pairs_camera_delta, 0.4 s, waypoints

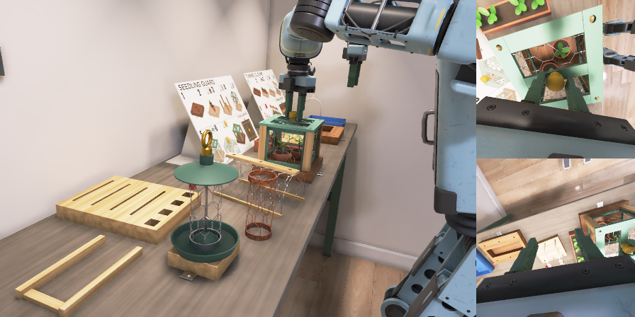R 391 -258 1150, -5 94 32, -46 27 -84, 66. L 177 -141 1071, -4 95 32, 61 28 -74, 37. Base. Camera 1225, 4 -95 -32

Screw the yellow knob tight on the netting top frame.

R: position x=+0 y=+0 z=+0 | L: position x=+0 y=+0 z=+0 rotation rx=+0.1 ry=+0.0 rz=+0.0 grip=-11 | base forward=+0 left=+0 turn_left=+0.0
